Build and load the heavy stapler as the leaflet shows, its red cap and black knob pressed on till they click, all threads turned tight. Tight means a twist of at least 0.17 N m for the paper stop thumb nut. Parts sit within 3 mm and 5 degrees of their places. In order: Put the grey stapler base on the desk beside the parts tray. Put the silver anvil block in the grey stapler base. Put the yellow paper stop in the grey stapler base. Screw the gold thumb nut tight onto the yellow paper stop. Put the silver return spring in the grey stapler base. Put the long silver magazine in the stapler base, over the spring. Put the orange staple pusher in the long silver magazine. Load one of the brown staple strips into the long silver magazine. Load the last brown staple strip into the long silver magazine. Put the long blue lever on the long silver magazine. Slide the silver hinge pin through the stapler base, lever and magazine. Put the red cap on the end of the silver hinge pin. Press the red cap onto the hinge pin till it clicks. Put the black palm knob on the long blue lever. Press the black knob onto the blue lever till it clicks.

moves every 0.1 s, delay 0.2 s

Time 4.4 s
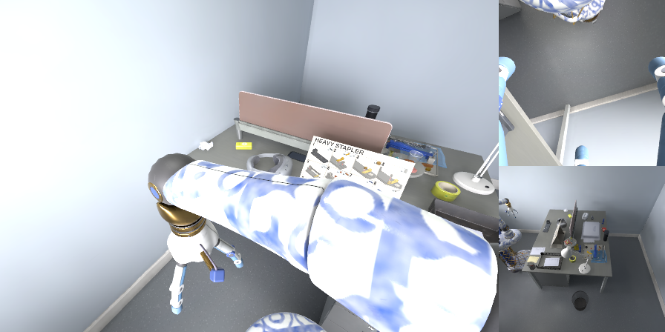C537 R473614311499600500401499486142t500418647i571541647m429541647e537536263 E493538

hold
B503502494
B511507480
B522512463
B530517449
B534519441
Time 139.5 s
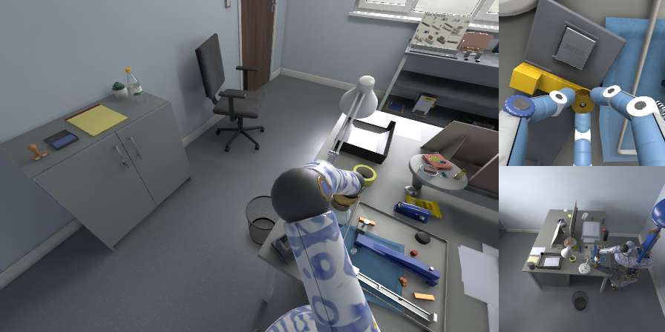C545 R570682352499600500528500404018t500484646i515510647m486509646e519576307 E531546

R500497501500552500500
R500497501501533500500
R500497500
R500496500500502500500
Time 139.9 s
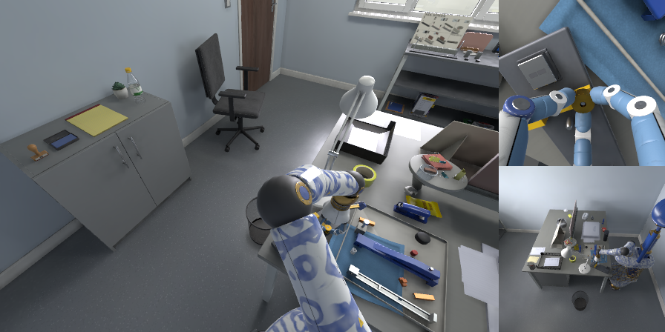C545 R570683352500600500453500412018t500484646i516509647m487510646e514581308 E531546

Ri479489488m516487489
hold
Rt500510495i484492491m512490492
Rt500503499i495497498m505497498
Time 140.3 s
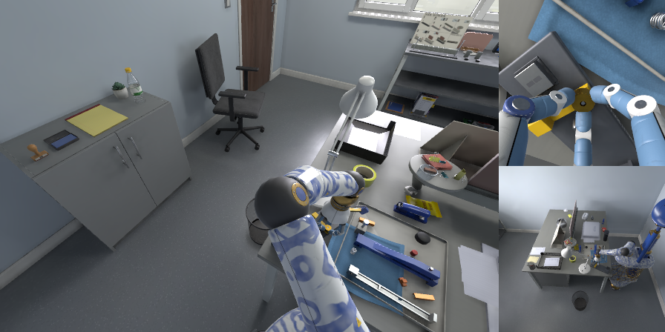C545 R570682352500600500449500414018t500484646i516509647m487509646e514581308 E531546

Rt500499500i501500500m500501500
Rt500499500i501500500m499501500
Rt500498499i501500499m498501499
Rt500497500i501500499m498501500
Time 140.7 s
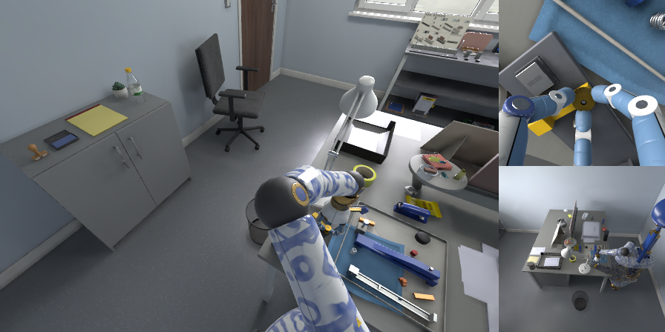C545 R570682352500600500449500414020t500483647i518510648m487510647e514581308 E531546

Rt500494500i504502499m495503500
Ri503502499m494502501
Ri502502499m495501500
Rt500498500
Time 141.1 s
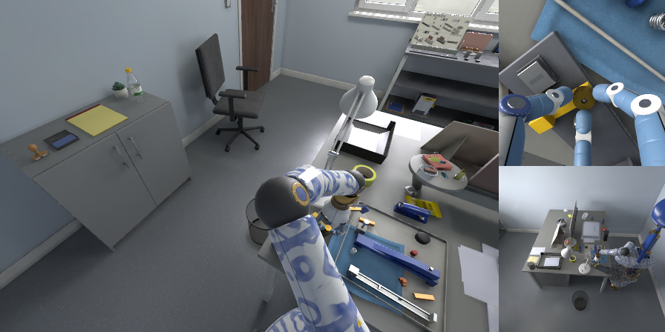C545 R570682352500600500449500414026t500480646i520511647m485511646e514580308 E531546

R500500500500496500500i499500500m498500500
R500499500500478500500e503497499
R501497500499460500500m499500500
R501496499499451500500
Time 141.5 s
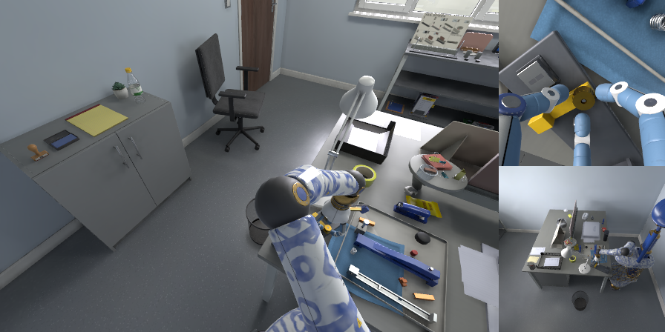C545 R570682352500600500451500413033t500476646i522513646m480512646e514580308 E531546

R500496500500449501500e511485496
R500496500500448501500e511486496
R500496500500449500500e512486496
R500497500500449500500e513486496
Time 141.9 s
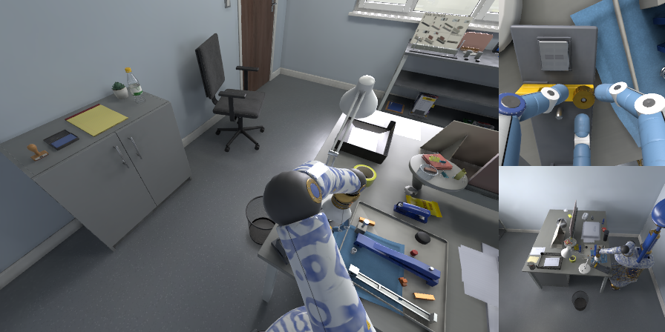C545 R570680352500600500516500401033t500475646i521512647m479512646e518575306 E531546

R500499499499449500500
R500500499499449500500
R500500500500453501500
R500500500500470501500
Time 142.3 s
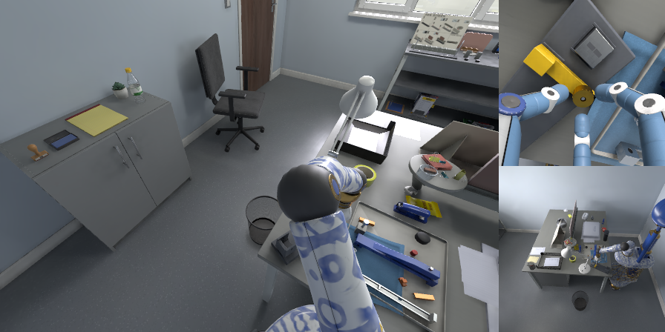C545 R570679352500600500581500441033t500475646i521512647m479512646e524570305 E531546

hold
hold
hold
R500499499
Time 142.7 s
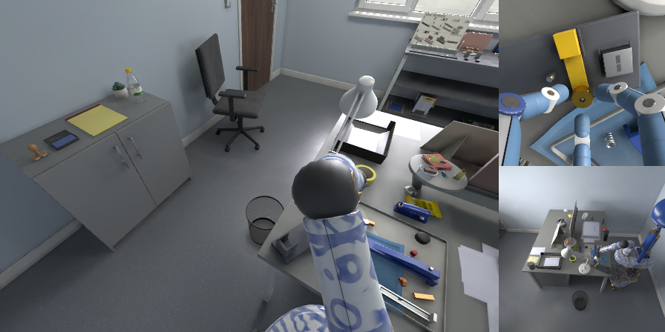C545 R570679352500600500599500483033t500475646i521512647m479512646e528566304 E531546

R499498499
hold
hold
hold
R501505500
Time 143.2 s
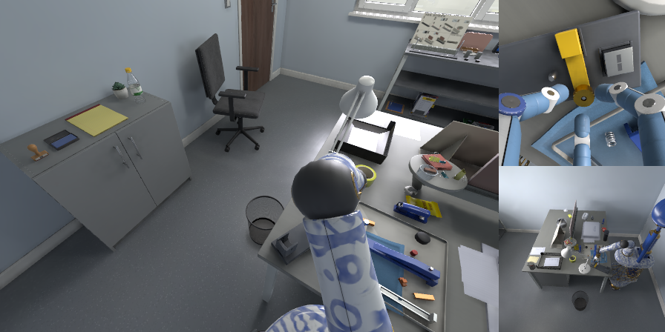C545 R570679352500600500598500482033t500475646i521512647m479512646e528566304 E531546

R502510500t500502500i497499500m502499500
R501508500t500508500i492496500m507496500
Rt500502500i498499499m502499499
Rt500506498i492495497m508495497
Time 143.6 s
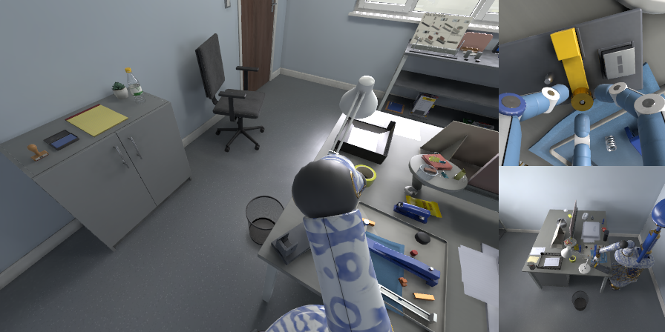C545 R571682352500600500598500482031t500476646i520512647m480512646e528567305 E531546

Rt500503500i499499500m503498500
Ri501500501m499501501
Rt500499501i499499500m501500500
Rt500504497i490495495m508495495
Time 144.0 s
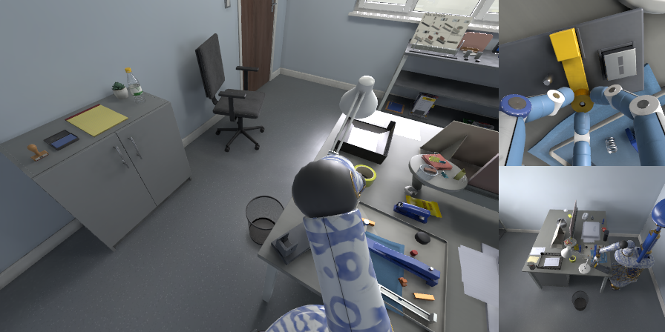C545 R570682352499600500598500482022t500482646i517510647m483510646e529568305 E531546

Rt500510494i483491490m516491491
Rt500513493i482489489m518490490
R500499500500502500500t500507497i488493494m512494495
R500499500500517500500e491505501
R500499500500533499500
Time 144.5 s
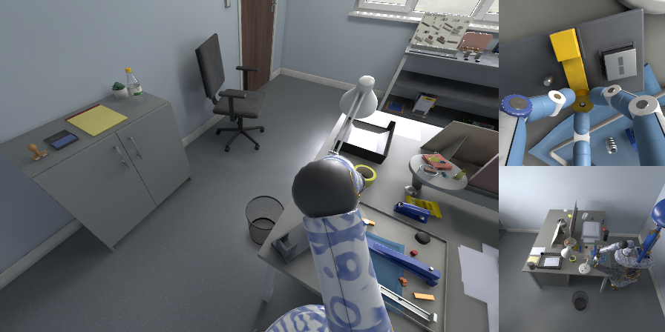C545 R570682352499600500598500482019t500483645i515508646m484509645e529568305 E531546

R500499500500539499500t500508497i486495494m512493494
R500499500501538500500t500509496i484494492m513491492
R500499500501524500500t500510495i482493490m514489491
Rt500508496i485495492m511490493
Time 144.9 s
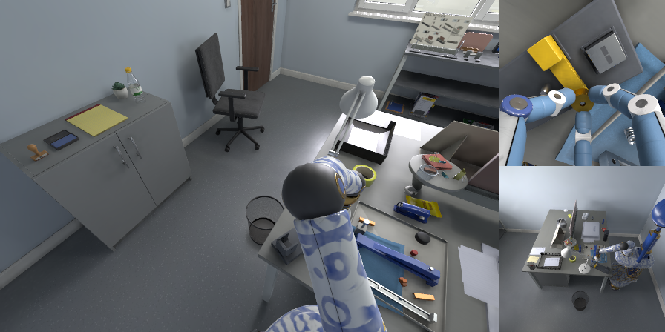C545 R571682352500600499584500445019t500483645i516507646m486510646e524570306 E531546

Rt500506497i486497493m509491494
Rt500507496i484496492m510490493
R500499500500504500500t500513493i478492487m517486488
R500499500500524500500t500526483i464483471m532478472
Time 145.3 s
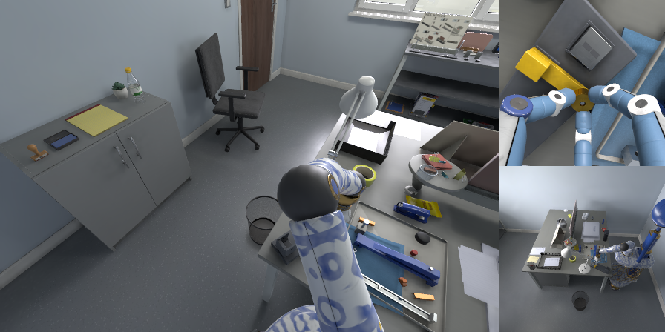C545 R571682352500600500570500429019t500483645i516507646m486510645e523571306 E531546

R500499500500540500500t500536472i455478451m541473453e487511502
R499499500500530500500m541473452
R498502501500512500500i460478455m540477455
Ri460478454m541477454
